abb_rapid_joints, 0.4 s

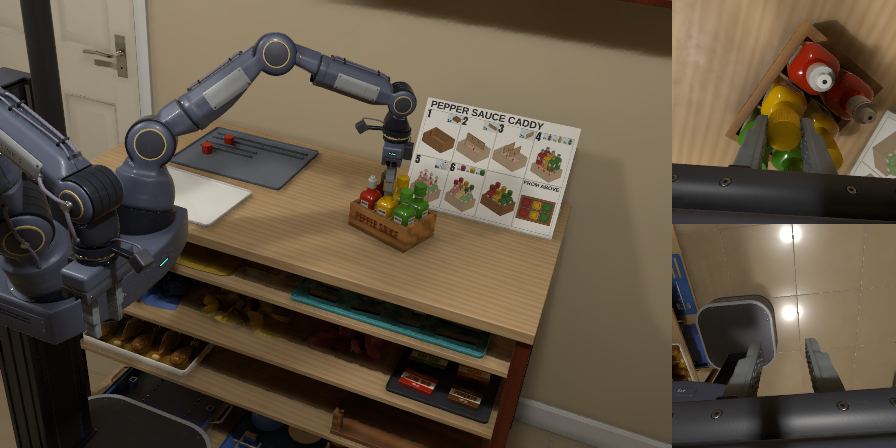R joints -49 1 -61 111 -20 66 -4, 350 -331 241, 0 0 -100, 0 -100 0, 40. L joints 30 44 0 54 -18 73 166, 531 529 147, 0 0 -100, -21 98 0, 30. Torso joints 583. Base. Camera 984 -1031 962, -30 81 -50, 92 39 7
T_ROB_R: MoveAbsJ [-48.9,1.3,-60.8,110.9,-20.3,65.7,-3.8], vmax, fine, tool0;
T_ROB_R: g_MoveTo 39.9;
T_ROB_L: MoveAbsJ [30.3,43.8,0.1,53.7,-18.2,72.9,165.8], vmax, fine, tool0;
T_ROB_L: g_MoveTo 29.8;
Set_torso [583.3];
Set_base [0.0,0.0,0.0];

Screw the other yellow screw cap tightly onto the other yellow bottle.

T_ROB_L: MoveAbsJ [33.5,43.7,7.1,54.3,-23.7,73.3,120.4], vmax, fine, tool0;
T_ROB_L: g_MoveTo 0.0;
Set_base [0.1,0.0,0.0];
